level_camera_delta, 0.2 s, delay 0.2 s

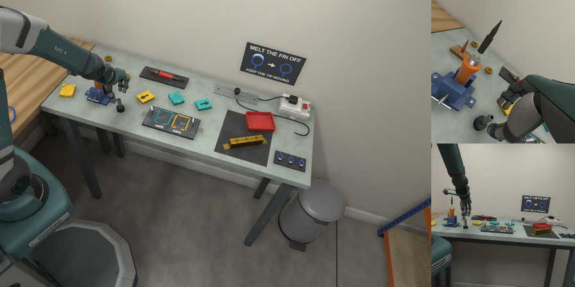R -243 773 778, 1 100 0, 37 -1 93, 38, tips 15 20 124, 24 73 125, 7 73 125. Base. Camera 860, 11 79 60, 99 -14 0

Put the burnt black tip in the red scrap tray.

R464399521500464479492t500502500i500495500m499496500 B500500500
